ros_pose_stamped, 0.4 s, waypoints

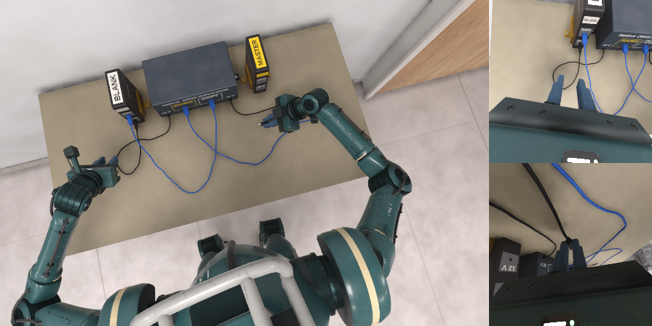R 488 -195 48, 9 59 -80, -99 16 0, 10. L 461 290 187, 54 -12 -83, -22 -98 0, 26. Base. Camera 216 -47 1054, 16 -4 -99, -26 -97 -1
right_pose: {position: {x: 0.4878, y: -0.1949, z: 0.0481}, orientation: {x: -0.616, y: 0.723, z: 0.204, w: 0.238}}
right_gripper: {position: 0.0097}
left_pose: {position: {x: 0.4609, y: 0.2902, z: 0.1870}, orientation: {x: 0.952, y: -0.103, z: 0.287, w: 0.032}}
left_gripper: {position: 0.0257}
base: {forward: 0.0000, left: 0.0000, turn_left: 0.000}

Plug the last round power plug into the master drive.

right_pose: {position: {x: 0.5012, y: -0.1949, z: 0.0598}, orientation: {x: -0.445, y: 0.837, z: 0.149, w: 0.279}}
right_gripper: {position: 0.0000}
left_pose: {position: {x: 0.4608, y: 0.2901, z: 0.1871}, orientation: {x: 0.952, y: -0.103, z: 0.287, w: 0.032}}
